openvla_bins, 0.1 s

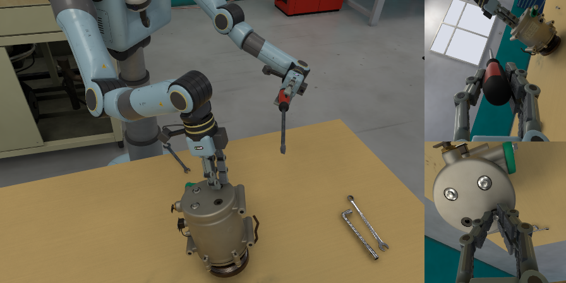R 11 94 792, 24 83 51, 29 -56 78, 7. L 211 -126 1020, -36 49 -79, -29 75 60, 30. Camera 824, 1 -76 -65

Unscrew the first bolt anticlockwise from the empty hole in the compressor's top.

128 128 128 117 92 106 11 128 128 128 128 128 128 2
